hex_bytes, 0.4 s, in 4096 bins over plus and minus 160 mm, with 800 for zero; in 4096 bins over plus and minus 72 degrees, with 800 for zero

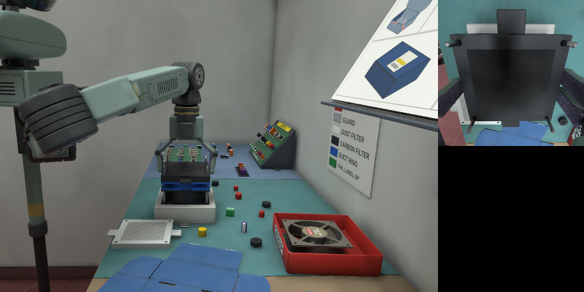R -77 253 857, 1 100 0, 100 -1 7, 120. Base. Camera 366, 1 21 98, 100 -3 0

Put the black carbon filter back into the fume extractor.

80180080C800800800155800800800
